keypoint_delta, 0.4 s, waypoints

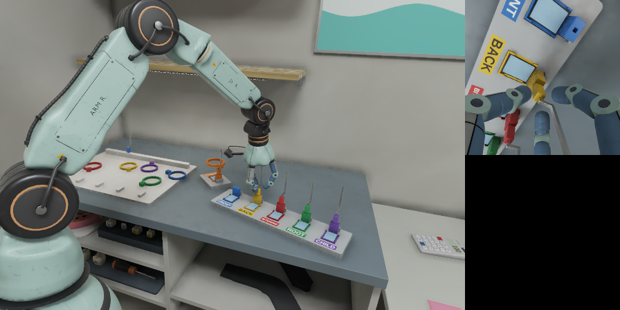R 101 405 819, 10 99 13, 55 -16 82, 26, tips 0 -22 147, 18 10 146, -18 10 146. Base. Camera 487, 1 35 94, 100 -4 0

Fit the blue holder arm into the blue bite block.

R472485481497502496502500504t500500500i501501501m499501501
